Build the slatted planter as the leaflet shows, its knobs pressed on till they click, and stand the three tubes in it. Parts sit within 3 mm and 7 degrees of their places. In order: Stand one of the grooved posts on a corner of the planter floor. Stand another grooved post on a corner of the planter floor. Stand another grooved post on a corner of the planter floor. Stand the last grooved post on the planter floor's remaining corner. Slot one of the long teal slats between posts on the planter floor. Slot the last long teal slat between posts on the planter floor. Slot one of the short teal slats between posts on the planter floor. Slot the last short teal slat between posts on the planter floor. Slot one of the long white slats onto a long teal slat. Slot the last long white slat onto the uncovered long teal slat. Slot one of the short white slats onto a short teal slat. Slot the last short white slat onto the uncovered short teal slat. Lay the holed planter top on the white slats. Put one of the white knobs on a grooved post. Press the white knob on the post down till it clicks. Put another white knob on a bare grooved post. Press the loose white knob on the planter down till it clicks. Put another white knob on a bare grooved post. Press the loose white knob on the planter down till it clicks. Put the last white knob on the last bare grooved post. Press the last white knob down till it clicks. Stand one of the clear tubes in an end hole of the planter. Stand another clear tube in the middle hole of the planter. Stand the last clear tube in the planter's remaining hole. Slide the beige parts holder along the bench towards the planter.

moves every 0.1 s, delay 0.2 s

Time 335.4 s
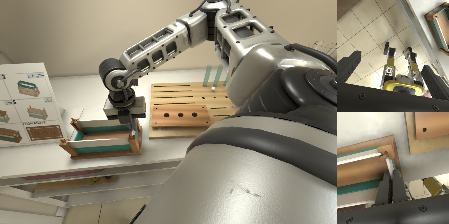C548 R469599317500600500600500507004e531522347 L410523251500600500566500575110e404481180 E451548

R500501500
hold
R501497500
R507483503500498500500
R516469506500494500500
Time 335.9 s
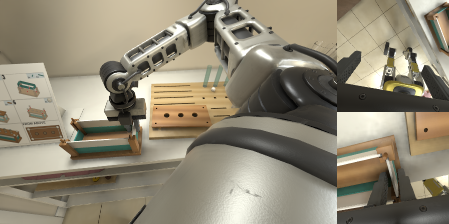C548 R469599317500600500600500507020e531523347 L410523251500600500566500575110e404481180 E451548

R531472512500488500500
R543483516500483500503
R550496519500481499500
R552503520500481499500
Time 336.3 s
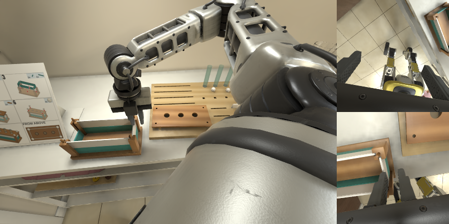C548 R481589322500600500597501523023e548521346 L410523251500600500566500575110e404481180 E451548

R552506519500481499500
R551506519500480500500
R551506519500480500500
R551506519500480499500e550523459
